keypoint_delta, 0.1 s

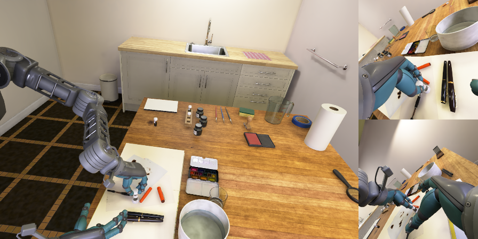R -171 587 395, 18 20 96, 98 1 -19, 96, tips 15 -12 123, 24 106 124, 6 106 125, -10 40 66. L -102 628 507, 0 100 -1, -82 0 -57, 11, tips 15 -33 124, 24 -58 125, 5 -61 125, -10 -43 55. Base. Camera 1594, 5 53 85, 100 -8 0

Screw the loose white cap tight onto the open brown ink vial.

R500500500t500501500i500500500m500500500r500500500 L500501500509499507490499494t502486495i498508498m501505498r500500500 B500500500
